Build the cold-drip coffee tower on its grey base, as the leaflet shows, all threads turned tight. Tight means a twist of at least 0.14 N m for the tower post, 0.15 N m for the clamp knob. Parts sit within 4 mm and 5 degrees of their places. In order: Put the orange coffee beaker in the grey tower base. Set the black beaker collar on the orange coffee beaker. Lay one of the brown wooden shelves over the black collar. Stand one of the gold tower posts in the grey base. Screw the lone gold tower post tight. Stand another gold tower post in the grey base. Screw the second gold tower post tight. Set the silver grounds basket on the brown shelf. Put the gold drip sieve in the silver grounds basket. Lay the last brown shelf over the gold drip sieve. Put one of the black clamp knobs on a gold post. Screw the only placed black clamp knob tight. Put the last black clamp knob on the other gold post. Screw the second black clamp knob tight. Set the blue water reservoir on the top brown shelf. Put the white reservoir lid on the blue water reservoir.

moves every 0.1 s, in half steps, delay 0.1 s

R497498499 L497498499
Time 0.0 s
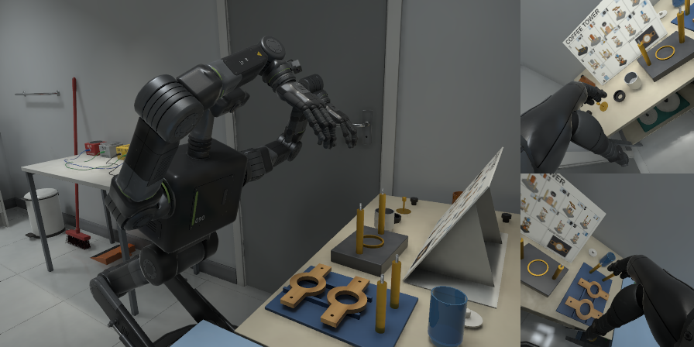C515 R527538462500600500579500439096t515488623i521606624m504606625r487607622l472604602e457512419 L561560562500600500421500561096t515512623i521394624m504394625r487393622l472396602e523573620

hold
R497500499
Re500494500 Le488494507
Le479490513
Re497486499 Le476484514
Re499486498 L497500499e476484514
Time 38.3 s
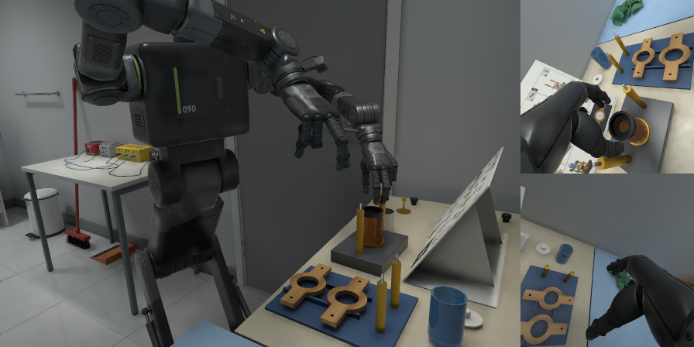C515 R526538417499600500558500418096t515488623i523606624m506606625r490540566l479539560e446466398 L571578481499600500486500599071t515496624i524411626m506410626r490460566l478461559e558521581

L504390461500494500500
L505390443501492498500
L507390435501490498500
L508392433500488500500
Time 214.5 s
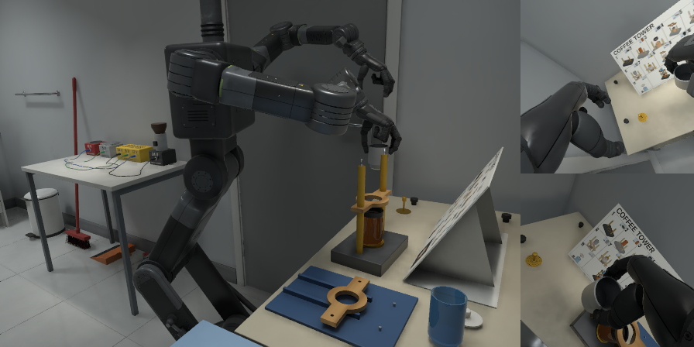C515 R583556518501600500596500472053t514514624i524581625m507581625r490542556l478542551e536519450 L594520569500600500414500550071t515496624i524411626m506410626r490460566l478461559e523464641

R389470485498478501500e495444449
R390484472498480501500e491436442
R416492441e478444427
R450494413e462462409
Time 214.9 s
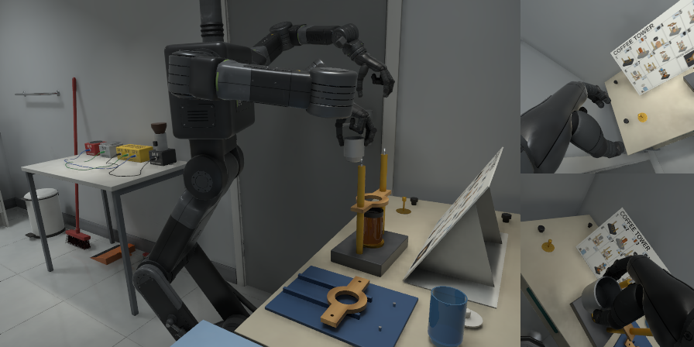C515 R563550514501600500599499486053t514514624i524581625m507581625r490542556l478542551e535510440 L594520569500600500414500550071t515496624i524411626m506410626r490460566l478461559e523464641

R493494395
R524498392
R543508393
R547522400e437520426
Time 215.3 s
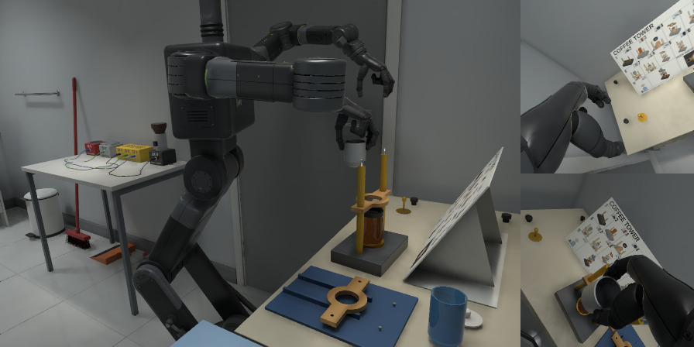C515 R563550495501600500599499486053t514514624i524581625m507581625r490542556l478542551e526505422 L594520568500600500414500550071t515496624i524411626m506410626r490460566l478461559e523464641

R537542422
R524558446
R510558473500498500500
R501544490
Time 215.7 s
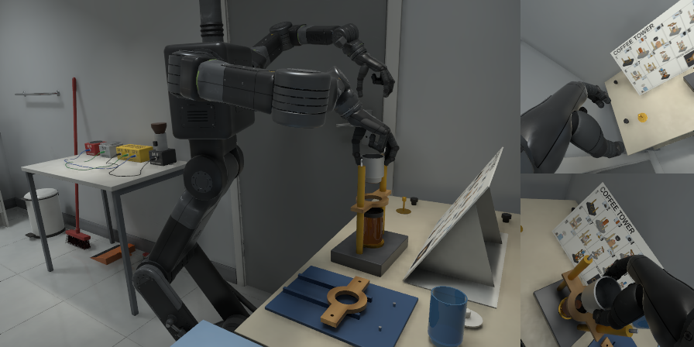C515 R570558481500600500599500486053t514514624i524581625m507581625r490542556l478542551e517510411 L594520569500600500414500550071t515496624i524411626m506410626r490460566l478461559e523464641

R497522499
hold
hold
hold
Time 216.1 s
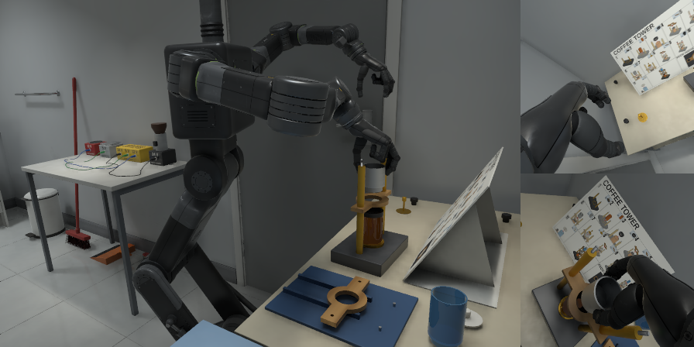C515 R570563481500600500599500487053t514514624i524581625m507581625r490542556l478542551e515513410 L594520569500600500414500550071t515496624i524411626m506410626r490460566l478461559e523464641

R497510499
R498522501
R497526502
R497518499
R497516499
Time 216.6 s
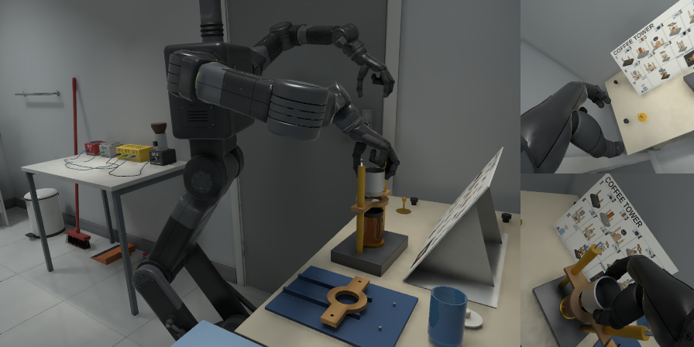C515 R570566481500600500599500487053t514514624i524581625m507581625r490542556l478542551e515515411 L594520569500600500414500550071t515496624i524411626m506410626r490460566l478461559e523464641

R498516497
R497520499
R497522499
R497516499
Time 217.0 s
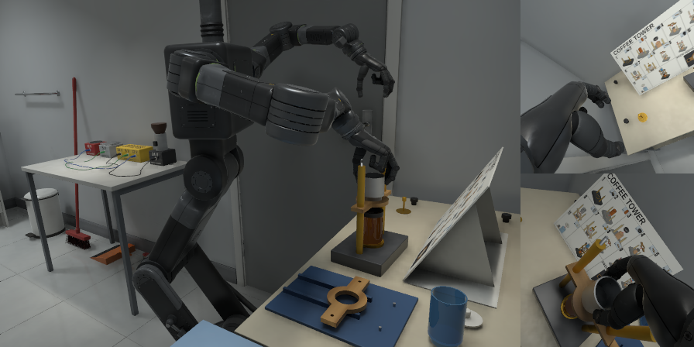C515 R570570481500600500599500487053t514514624i524581625m507581625r490542556l478542551e515517411 L594520569500600500414500550071t515496624i524411626m506410626r490460566l478461559e523464641

hold
hold
Rt502515498m499493499r499501500
hold
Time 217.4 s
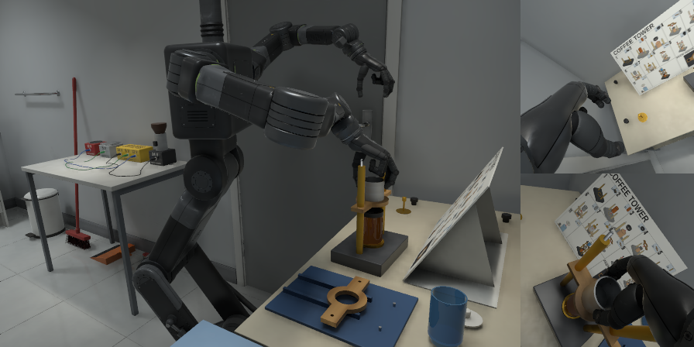C515 R570572481500600500599500487053t514514624i524581625m507581625r490542556l478542551e514518411 L594520569500600500414500550071t515496624i524411626m506410626r490460566l478461559e523464641

R497498499t501508500i500496500m500496500
Rt499500500i501500500m501500500r501499500
Rt499499500i500501500m501501500
Rt500499500i500502500m500502500
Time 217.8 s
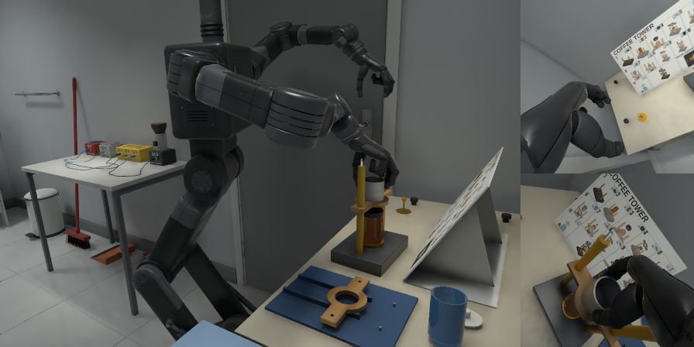C515 R570572481500600500599500487055t515512625i524582625m507582626r490542556l478542551e514518411 L594520569500600500414500550071t515496624i524411626m506410626r490460566l478461559e523464641

Rt500498500i499502500m500502500
Rt500498500i500503500m500503500
Rt500494500i500505500m500505500r500499504l500498503
Rl500499503
Rr500497504l501498506
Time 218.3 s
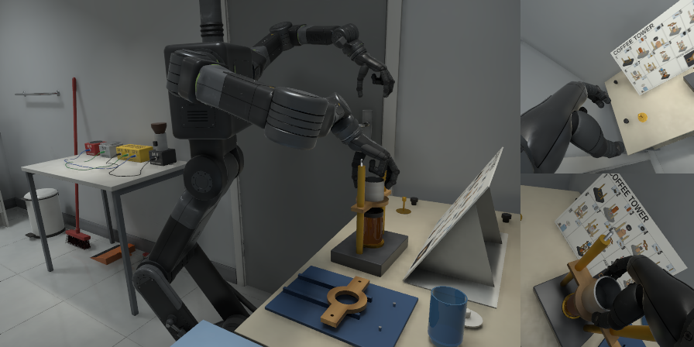C515 R570572481500600500599500487065t515507625i524587625m507587626r491541558l478541552e514518411 L594520569500600500414500550071t515496624i524411626m506410626r490460566l478461559e523464641

Rr499499505l501499504
R499490498l500500502e503486498
R499476498r500501503l500500502e503482498
R499462498r500500502l501499503e505476497
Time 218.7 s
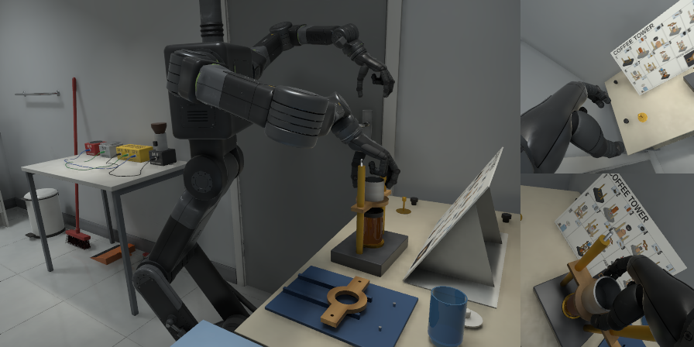C515 R570571481500600500599500487068t515505625i524588625m507588626r490540564l478540557e514518411 L594520569500600500414500550071t515496624i524411626m506410626r490460566l478461559e523464641

R496460498r500500502
R497468499
R497482499
hold
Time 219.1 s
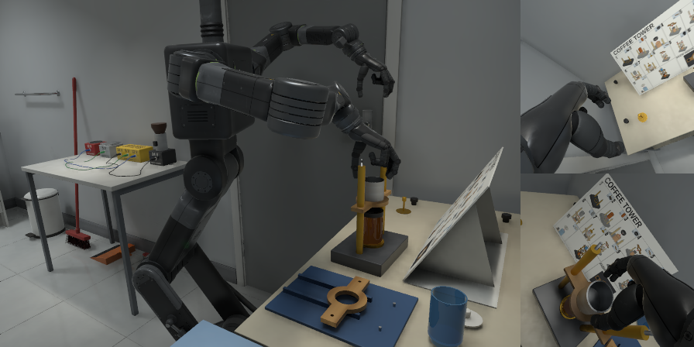C515 R570565481500600500599500487068t515505625i524588625m507588626r490540566l479539560e515514411 L594520569500600500414500550071t515496624i524411626m506410626r490460566l478461559e523464641

hold
R499482498t500502500i500497500m499497500
R498462497t500507500i500492500m499492500
R498434497t500511500i500488500m500488500
R496416493t500511500i500488500m500488500
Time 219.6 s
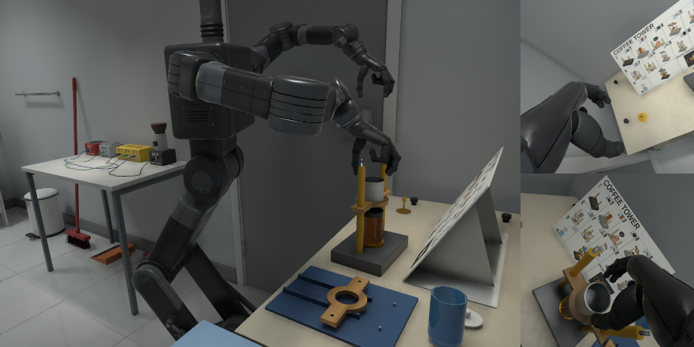C515 R570562481500600500599500487062t515508625i524584625m506585626r490540566l479539560e515512410 L594520569500600500414500550071t515496624i524411626m506410626r490460566l478461559e523464641

R494404478t500510500i500489500m500489500
R489404455t500510500i500495500m500494500e473446470
R485420425t500500499m500498500e444452449
R481440406t501505499i500495499m500495499r500500499l500500499
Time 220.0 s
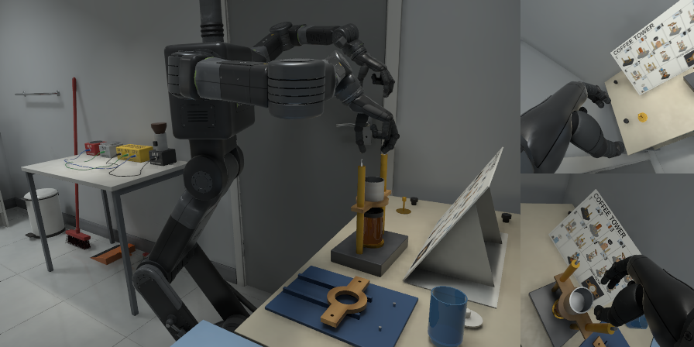C515 R570546478500600500599500487035t515521625i524571625m506571626r490540566l479539560e514504407 L594520569500600500414500550071t515496624i524411626m506410626r490460566l478461559e523464641

R481456402t501500500i500499500m500499500r500501500l500501500
R483464412t501506499i500498499m500498499r500500499
R486472434t500500501i500501500m500501500r500500501l500500501
R489480455t500502500i500499500m500499500r500499500
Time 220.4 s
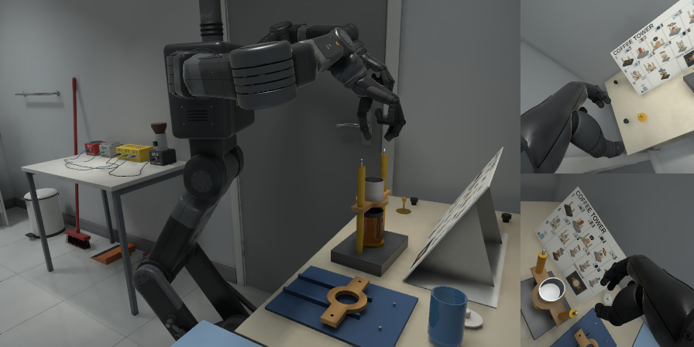C515 R567536460500600500599500487030t516524624i524568625m506568625r490540566l479540559e500499397 L594520568500600500414500550071t515496624i524411626m506410626r490460566l478461559e523464641

R496490477t500506499i499497500m500497499r500500498l500500498
Rt499500500i500500501m500501500r500501500l500500499
R499498498r500500501
Rl500500501
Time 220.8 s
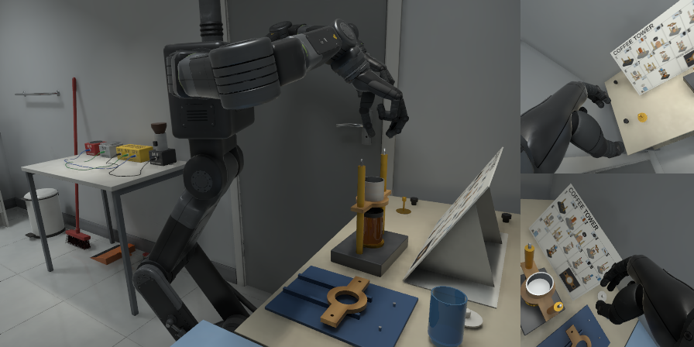C515 R566534454500600500599500487024t515528624i523567625m506567624r490540565l479539558e495498394 L594520569500600500414500550071t515496624i524411626m506410626r490460566l478461559e523464641

Rt500499500
B499501502
B498502509
B495505520
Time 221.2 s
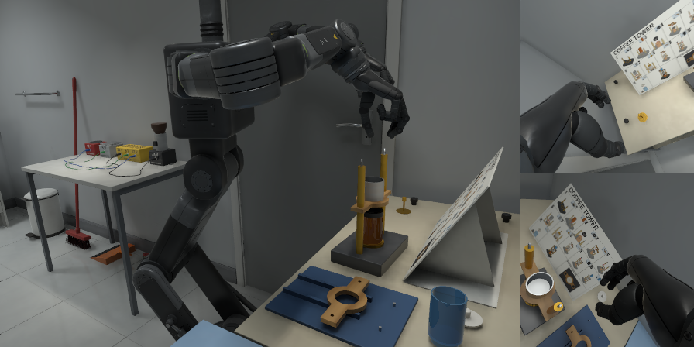C515 R566534455500600500599500487029t515525624i524568626m506569625r490540566l478539559e495498394 L594520569500600500413500550071t515496624i524411626m506410626r490460566l478461559e522464641

B493508531
B490511542
B487513551
B485514558
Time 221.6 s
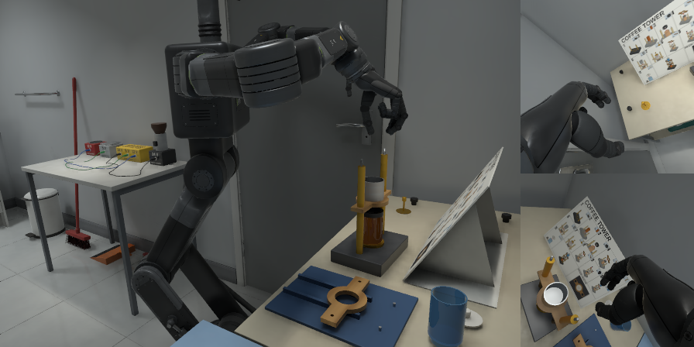C515 R570534468500600500600500497029t515525624i524568626m506569625r490540566l478539559e503498400 L587520585500600500409500541071t515496624i524411626m506410626r490460566l478461559e511464649

B483516565
B482518573
B481519577
B479520582
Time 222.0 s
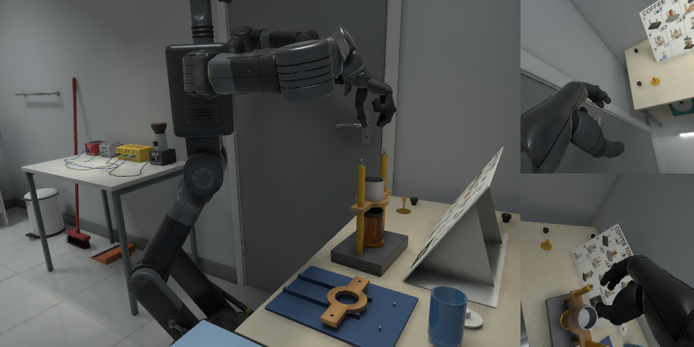C515 R573534497500600500599500517029t515525624i524568626m506569625r490540566l478539559e519498416 L567520615500600500403500523071t515496624i524411626m506410626r490460566l478461559e482464662

B478520584
B479520584
B479520584
B479519580
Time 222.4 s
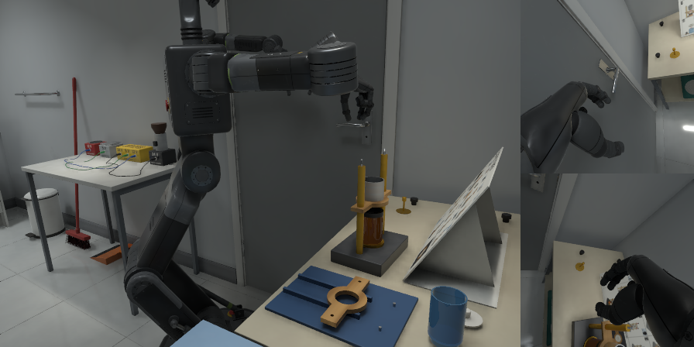C515 R568534533500600500592500540029t515525624i524568626m506569625r490540566l478539559e536498441 L534520646500600500400500499071t515496624i524411626m506410626r490460566l478461559e441464671

B480519577
B482518572
B483516567
B485514560
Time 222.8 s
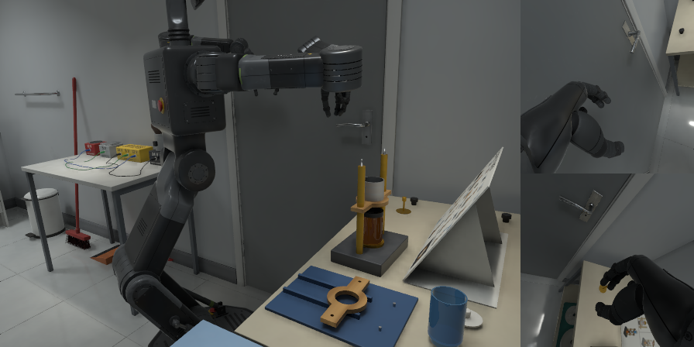C515 R557534564500600500581500559029t515525624i524568626m506569625r490540566l478539559e546498468 L499520666501600500403500477071t515496624i524411626m506410626r490460566l478461559e402464670

B488512550
B490511541
B492508532
B495505521
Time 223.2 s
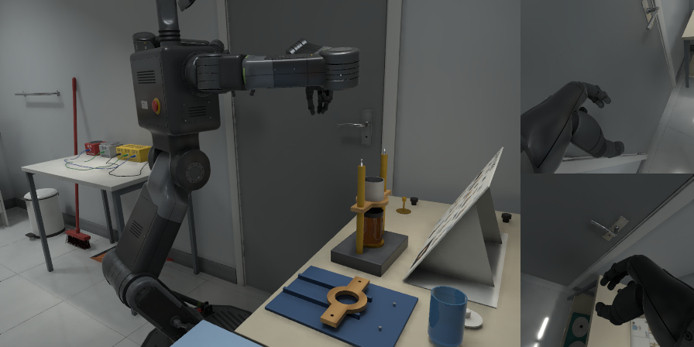C515 R547534581500600500572500569029t515525624i524568626m506569625r490540566l478539559e550498487 L475520675501600500407501464071t515496624i524411626m506410626r490460566l478461559e376464664

B498502510
hold
hold
hold
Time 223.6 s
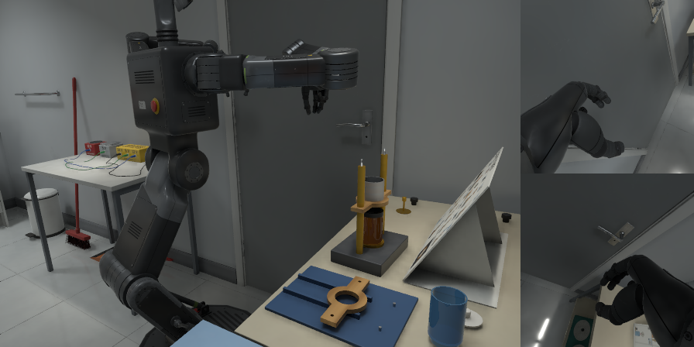C515 R545534584500600500570500571029t515525624i524568626m506569625r490540566l478539559e550498491 L471520676501600500408501461071t515496624i524411626m506410626r490460566l478461559e370464662

hold
hold
R507508499
R520520498
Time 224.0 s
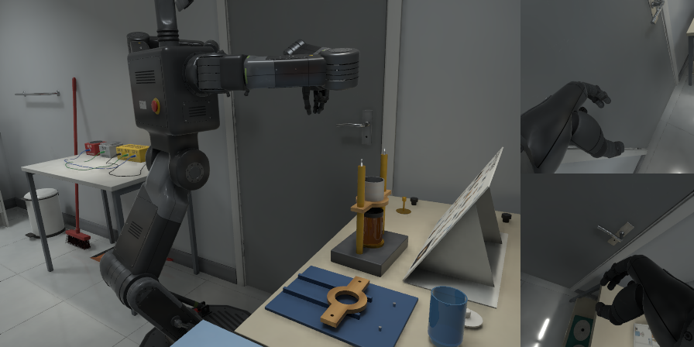C515 R545534584500600500570500571029t515525624i524568626m506569625r490540566l478539559e550498491 L471520676500600500408500461071t515496624i524411626m506410626r490460566l478461559e370464662

R543538489
R560550479
R575562470
R583566467
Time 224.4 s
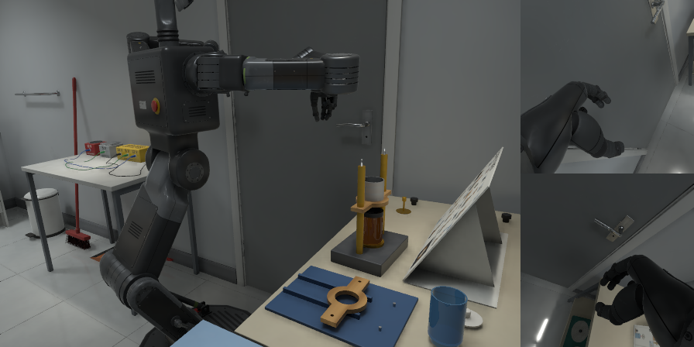C515 R554541582500600500570500571029t515525624i524568626m506569625r490540566l478539559e549501488 L471520676500600500408500461071t515496624i524411626m506410626r490460566l478461559e370464662

R587570466500508500500
R587570466501516498500
R585570466501524498500
R586570464501528498500e496514494
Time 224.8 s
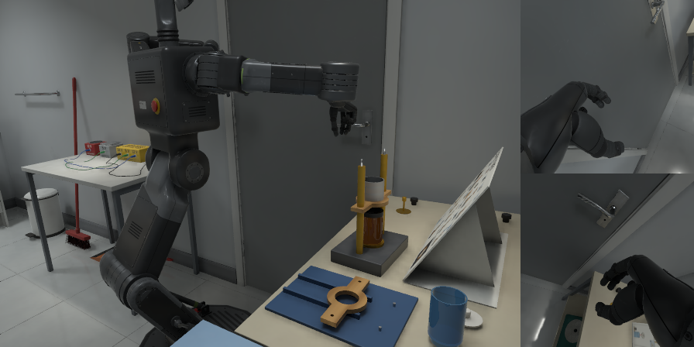C515 R570555577500600500574500567029t515525624i524568626m506569625r490540566l478539559e547506481 L471520676500600500408500461071t515496624i524411626m506410626r490460566l478461559e370464662

R586570464500532500500
R586570464500532500500
R583570465501534498500
R584570463501534498500
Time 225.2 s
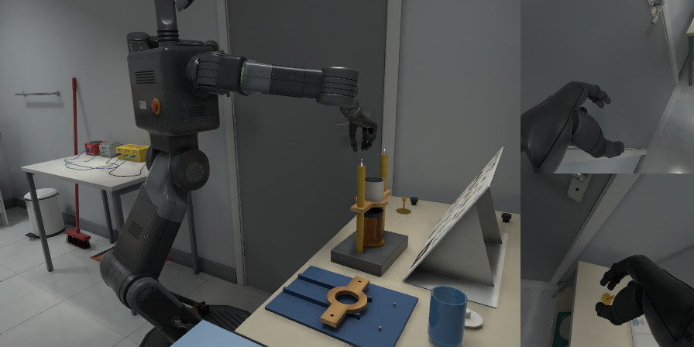C515 R587569570499600500586501551029t515525624i524568626m506569625r490540566l478539559e547509481 L471520676500600500408500461071t515496624i524411626m506410626r490460566l478461559e370464662

R583570465501536498500
R584570463501534498500
R583570465501532498500
R582568462499530497500
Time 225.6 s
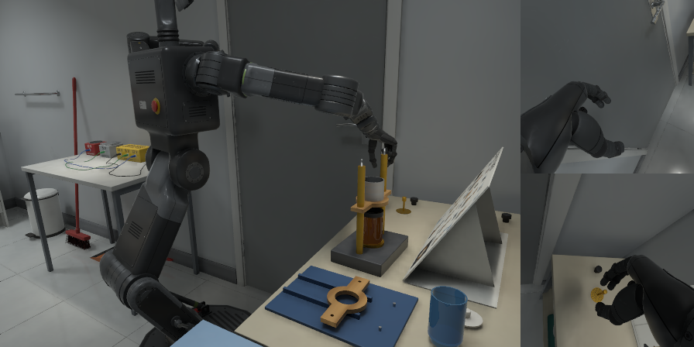C515 R604583564499600500595500530029t515525624i524568626m506569625r490540566l478539559e547515486 L471520676500600500408500461071t515496624i524411626m506410626r490460566l478461559e370464662

R576562466501528498500
R566554471501522498500e503522545
R550540479501514498500
R534526486
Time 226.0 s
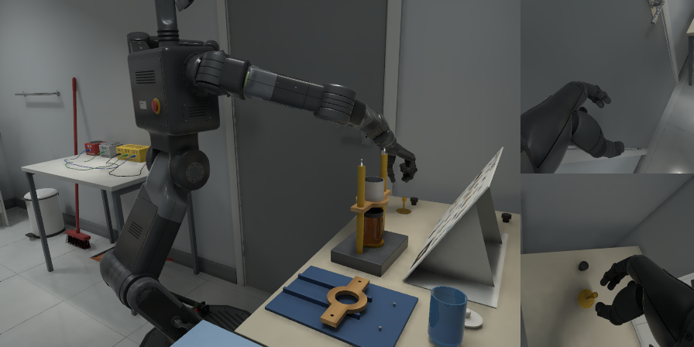C515 R618595557500600500599500514029t515525624i524568626m506569625r490540566l478539559e547521493 L471520676500600500408500461071t515496624i524411626m506410626r490460566l478461559e370464662

R516512493
hold
hold
R498496499
hold
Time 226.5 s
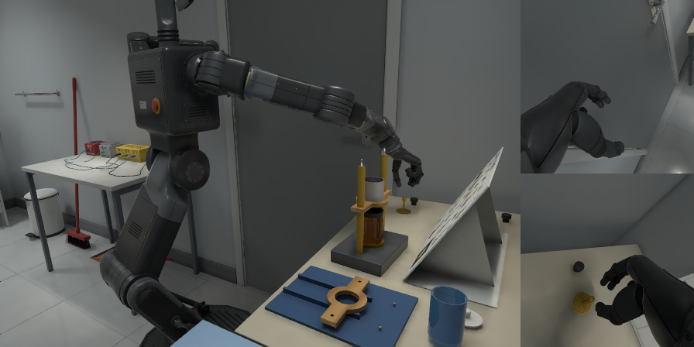C515 R621597556500600500599500512029t515525624i524568626m506569625r490540566l478539559e547522497 L471520676500600500408500461071t515496624i524411626m506410626r490460566l478461559e370464662

hold
hold
R497496501
hold
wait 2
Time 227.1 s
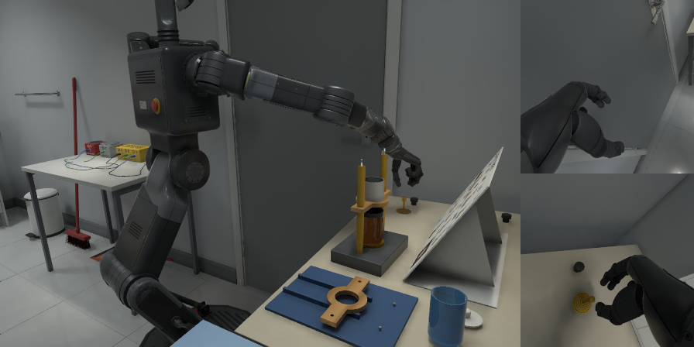C515 R621597556500600500599500512029t515525624i524568626m506569625r490540566l478539559e547522497 L471520676500600500408500461071t515496624i524411626m506410626r490460566l478461559e370464662

R498514499
R498530499499500502500
R498548499
R501552498
R498550499
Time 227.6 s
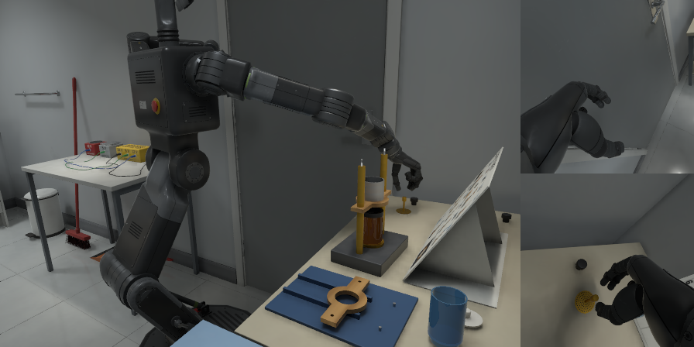C515 R621602556500600500599501512029t515525624i524568626m506569625r490540566l478539559e547524500 L471520676500600500408500461071t515496624i524411626m506410626r490460566l478461559e370464662

R499538497
R498522499
hold
R498498499
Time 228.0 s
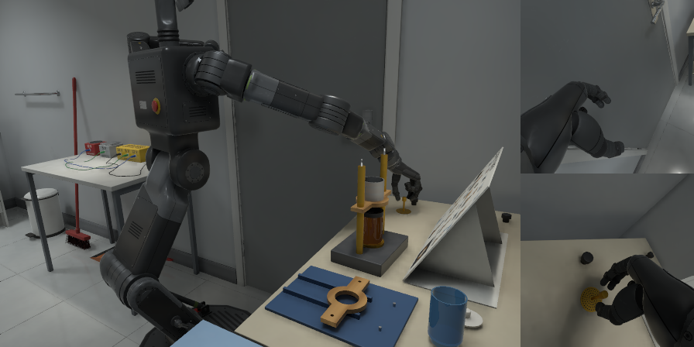C515 R621610556499600500599501512029t515525624i524568626m506569625r490540566l478539559e545529503 L471520676500600500408500461071t515496624i524411626m506410626r490460566l478461559e370464662

hold
hold
Rt500505500i500493499m500496500
hold
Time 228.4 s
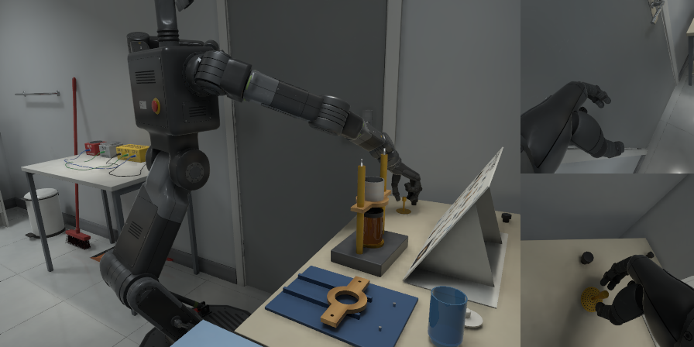C515 R621610556500600500599500512028t515525624i524568626m506569625r490540566l478539559e545529503 L471520676500600500408500461071t515496624i524411626m506410626r490460566l478461559e370464662

Ri500494499m500496500
Rt500504500i500496500m500496500
Ri500496500m500496500
Rt500504500i500496500m500495500
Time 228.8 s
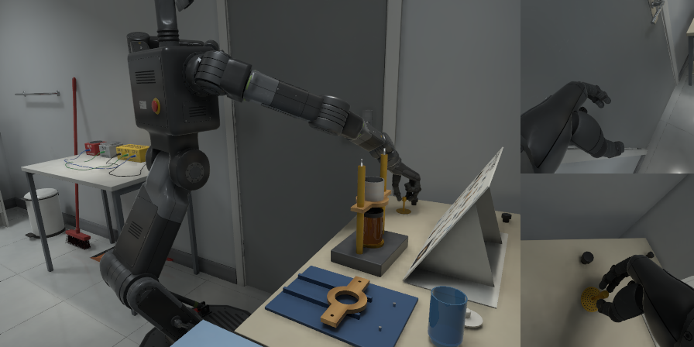C515 R621610556500600500599500512016t515531624i524560625m506563625r490540566l478539559e545529503 L471520676500600500408500461071t515496624i524411626m506410626r490460566l478461559e370464662

Rt500504500i500496500m500495500
Rt500504500i500496500m500495500
Rt500499500i500496500m500495500
Rt500501500i499499500m500499500
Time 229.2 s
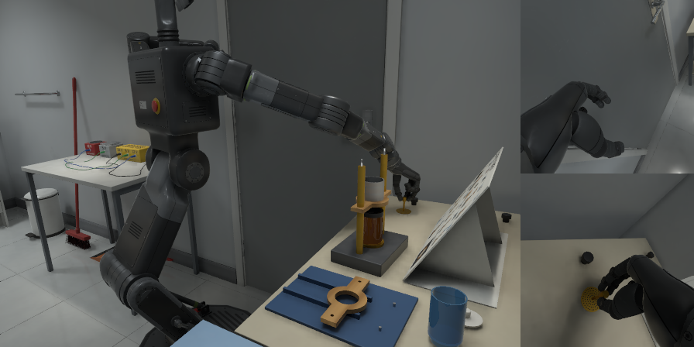C515 R621610556500600500599500512008t515534625i524556626m506558625r490540566l478539559e545529503 L471520676500600500408500461071t515496624i524411626m506410626r490460566l478461559e370464662

Rt501507498i499498499m500499499r500500499l501500499
Rt501514496i499497498m500497498r500500497l501500497
Rt501516495i499494498m500494497
Rt501513496r500500497l501500497
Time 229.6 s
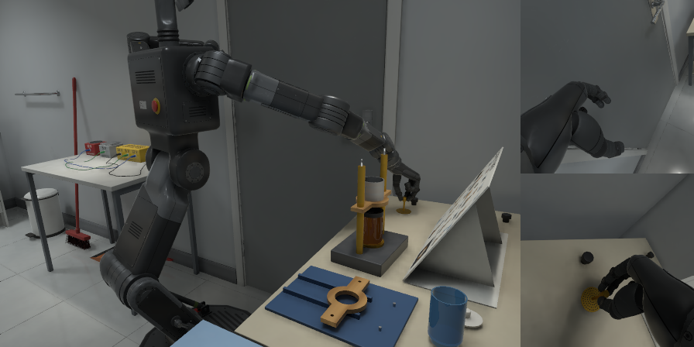C515 R621610556500600500599500512006t515536624i524556625m506557625r490540564l479539557e545529503 L471520676500600500408500461071t515496624i524411626m506410626r490460566l478461559e370464662

Rt501513496i498493498m499493497r500500497
Rr500500497l500500498
Rr500500497l500500498
hold
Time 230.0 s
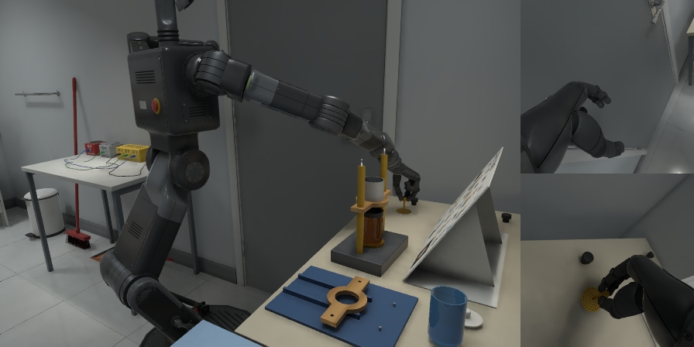C515 R621610556500600500599500512005t515536624i523555625m506557625r490540561l479539555e545529503 L471520676500600500408500461071t515496624i524411626m506410626r490460566l478461559e370464662

Rr500501497l500501498
R498496499
R498480499
R499460497r499501499l500501499
R498432495
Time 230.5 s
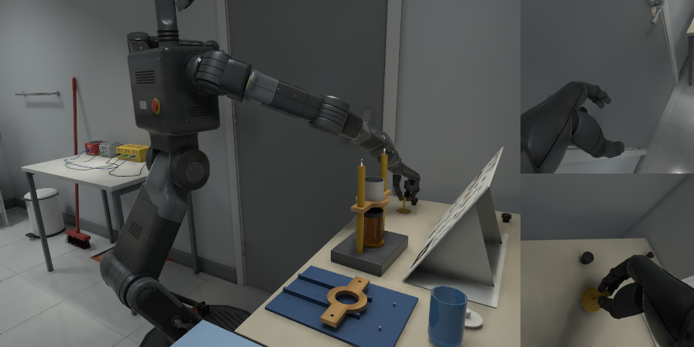C515 R621610556499600499599501512005t515536624i523555625m506557625r491540558l479540552e545529503 L471520676500600500408500461071t515496624i524411626m506410626r490460566l478461559e370464662

R493412491e510452454
R483394484i499493497r500501499l500501499
R472388473
R461390463500498500500
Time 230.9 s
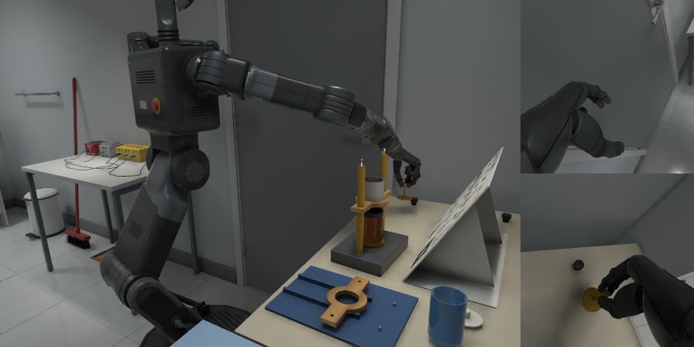C515 R620595555500600500599500512005t515536624i524555625m506557625r490541557l478542551e547521494 L471520676500600500408500461071t515496624i524411626m506410626r490460566l478461559e370464662

R455394456i498495498r500502499
R451398452499494502500
R448400448499494502500
R445404445499492502500
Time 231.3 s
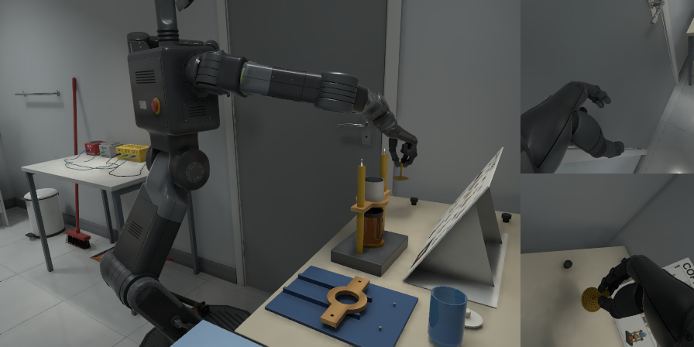C515 R612575547501600500599499514004t515537624i523555625m506557625r490543556l478542551e545511479 L471520676500600500408500461071t515496624i524411626m506410626r490460566l478461559e370464662

R442404442501492503500
R441408439501492503500
R441410437499492502500
R441414433499490502500
